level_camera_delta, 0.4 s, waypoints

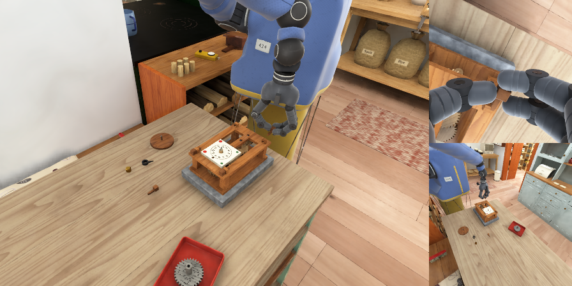R 211 553 712, -1 100 -4, 93 -1 -37, 2, tips 0 -15 159, 15 6 158, -15 13 160. Base. Camera 687, 2 65 76, 100 -4 0

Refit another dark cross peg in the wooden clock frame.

R448496442500500503498t500503499i500499499m500493496 B500500500
